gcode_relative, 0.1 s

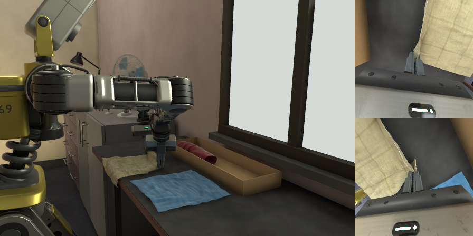R 435 73 27, 9 26 -96, 93 -36 -1, 2. L 448 258 24, -2 -27 -96, -100 6 1, 2. Base. Camera -2 -935 414, 44 88 -18, 89 -45 1

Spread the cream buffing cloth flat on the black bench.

T1 G91 G1 X16.0 Y0.4 Z-0.8 A0.0 B0.0 C0.0 S5.2
T2 G91 G1 X15.7 Y0.2 Z-0.8 A0.0 B0.0 C0.0 S1.0
